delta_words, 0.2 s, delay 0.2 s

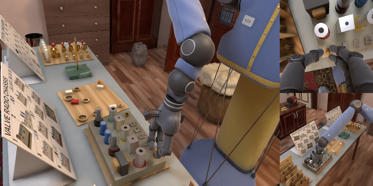R 104 558 506, -14 99 -7, -18 5 98, 13, tips 0 -19 176, 15 17 178, -15 17 178. Base. Camera 651, 4 55 83, 100 -8 0

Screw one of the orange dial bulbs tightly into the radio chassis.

R right 3 down 2 away 2 tipaway 7 ccw 47 tipleft 3t500499500i500500500m500500500 B500500500
